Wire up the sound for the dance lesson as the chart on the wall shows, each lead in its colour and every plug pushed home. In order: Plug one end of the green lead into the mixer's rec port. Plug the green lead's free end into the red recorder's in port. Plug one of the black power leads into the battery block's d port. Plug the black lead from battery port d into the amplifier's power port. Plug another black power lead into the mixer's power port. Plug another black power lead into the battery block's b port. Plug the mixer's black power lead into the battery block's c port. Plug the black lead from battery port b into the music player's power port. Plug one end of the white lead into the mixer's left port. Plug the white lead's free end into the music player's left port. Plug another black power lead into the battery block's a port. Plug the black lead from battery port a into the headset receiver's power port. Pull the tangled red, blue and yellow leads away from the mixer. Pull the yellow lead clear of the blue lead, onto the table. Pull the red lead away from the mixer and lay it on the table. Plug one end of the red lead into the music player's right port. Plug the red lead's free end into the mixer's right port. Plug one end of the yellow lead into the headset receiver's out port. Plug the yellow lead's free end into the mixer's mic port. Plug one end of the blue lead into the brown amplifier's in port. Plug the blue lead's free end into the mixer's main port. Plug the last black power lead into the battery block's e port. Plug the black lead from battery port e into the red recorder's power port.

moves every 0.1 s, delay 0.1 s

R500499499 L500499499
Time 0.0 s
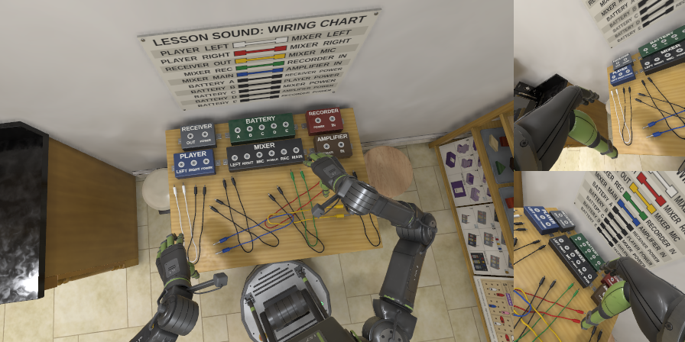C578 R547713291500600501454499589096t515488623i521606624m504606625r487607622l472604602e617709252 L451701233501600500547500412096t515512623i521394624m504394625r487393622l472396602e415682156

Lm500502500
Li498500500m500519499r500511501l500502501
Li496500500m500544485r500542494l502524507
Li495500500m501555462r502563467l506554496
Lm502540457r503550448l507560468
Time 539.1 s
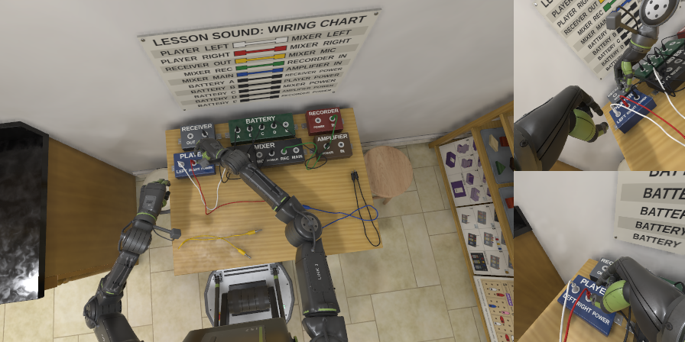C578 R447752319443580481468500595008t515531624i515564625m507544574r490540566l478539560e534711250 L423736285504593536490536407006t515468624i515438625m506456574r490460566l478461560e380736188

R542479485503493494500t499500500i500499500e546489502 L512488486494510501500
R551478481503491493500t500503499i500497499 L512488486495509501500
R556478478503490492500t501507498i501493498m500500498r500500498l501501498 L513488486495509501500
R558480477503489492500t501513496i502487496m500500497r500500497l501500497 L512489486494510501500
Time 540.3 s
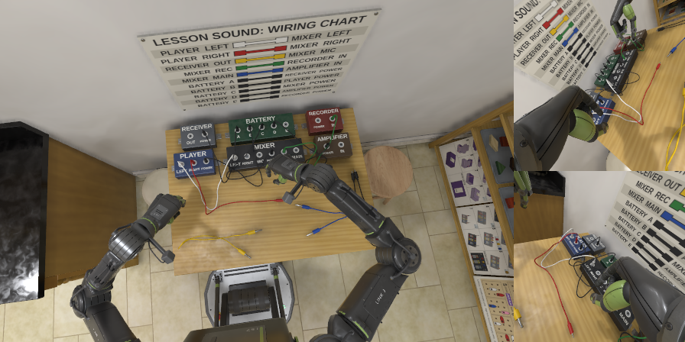C578 R517729292481597484433499574006t515532625i516562626m507544574r490540566l479539559e595696233 L438724266505599509448511415006t515468624i515438625m506456574r490460566l478461560e376723200

R559485477506489493500 L509492489496507503500
R559485477507489493500 L508493490496507502500
R557486477507490494500 L507494490497506502500
R552487479506491495500 L506495491498505502500
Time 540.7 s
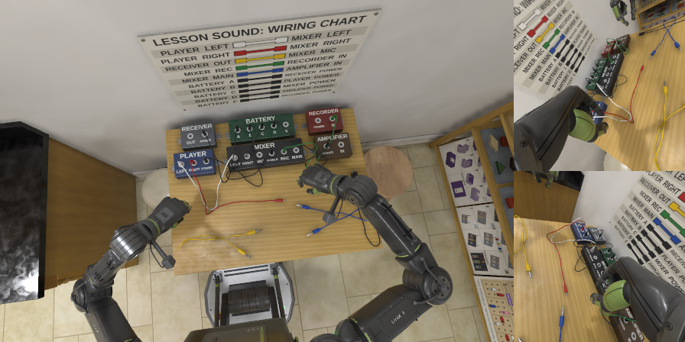C578 R543723283493599492422499563006t515532625i516562626m507544574r490540566l479539560e609691217 L442721262503600503439504421006t515468624i515438625m506456574r490460566l478461560e378720205

R545489482505492495500 L504495493498505502500
R534491486504493496500 L503496494498504501500
R524494490503495497500 L502497495499503501500
R512497495 L501498497
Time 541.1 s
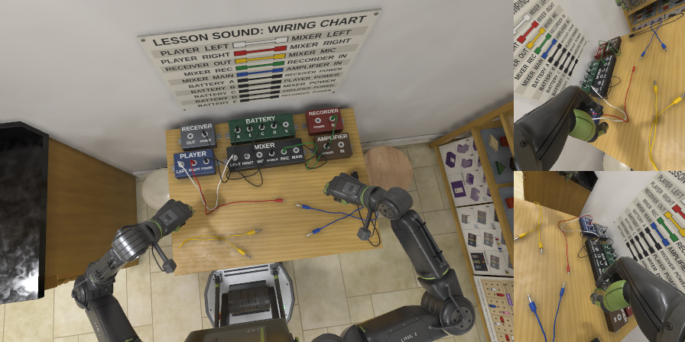C578 R562719276499600500416500554006t515532625i516562626m507544574r490540566l479539560e616686202 L444719259500600500434500425006t515468624i515438625m506456574r490460566l478461560e379718208

R502498498
R499498499
hold
hold
hold
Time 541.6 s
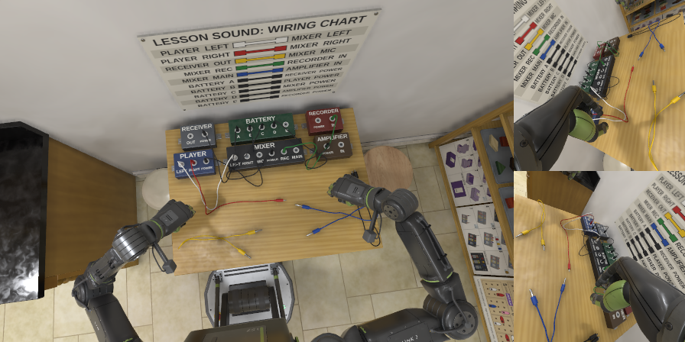C578 R563719275500600500415500553006t515532625i516562626m507544574r490540566l479539560e617685200 L445719259500600500433500426006t515468624i515438625m506456574r490460566l478461560e379718208

R498499499 L498500498
hold
L498500499
hold
hold
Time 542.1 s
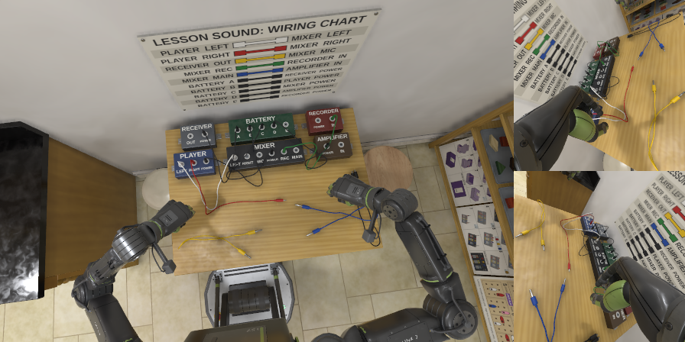C578 R563719275500600500415500553006t515532625i516562626m507544574r490540566l479539560e617685200 L444719259500600500433500426006t515468624i515438625m506456574r490460566l478461560e379718208

hold
R493495498503503499500
R487492499506507497500
R480496499508511494500
R473503499510515491500
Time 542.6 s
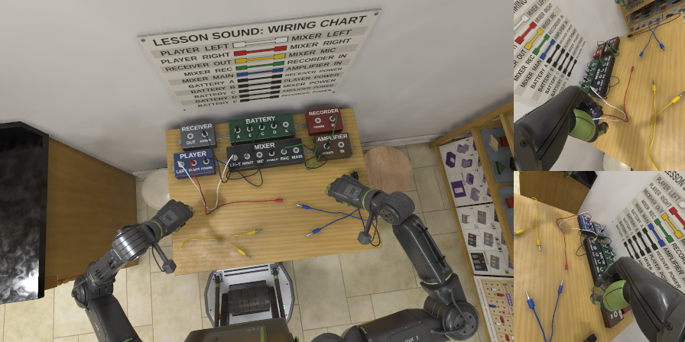C578 R561718276502600504418500557006t515532625i516562626m507544574r490540566l479539560e617685199 L444719259500600500433500426006t515468624i515438625m506456574r490460566l478461560e379718208

R466511499512517489500
R463517500513519488500e488509531
R462521501513520486500e479517546
R462522502513521485500e466526559
